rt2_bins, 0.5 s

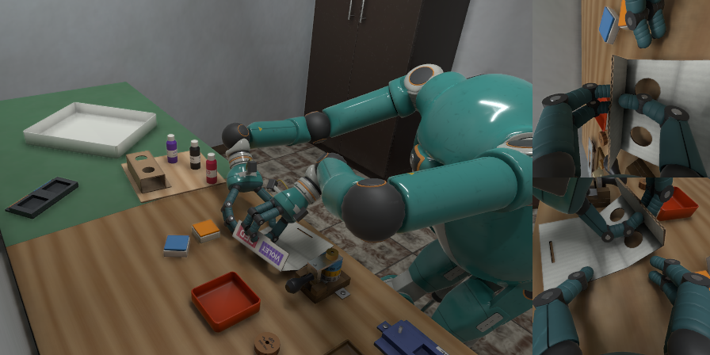R 555 53 22, -19 79 -59, 94 32 12, 79, tips 0 -48 145, 12 47 147, -12 47 147. L 565 142 45, 75 36 -56, -42 -39 -82, 2, tips 0 6 127, 12 -14 130, -12 -12 130. Base. Camera 598 865 630, -7 -86 -51, -100 5 5

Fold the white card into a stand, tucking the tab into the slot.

0 128 128 128 128 128 128 87 128 128 128 128 128 128 128 128 128 115 116 159 94 165 125 255 128 126 127 128 128 128 128 128 128 128 128 128
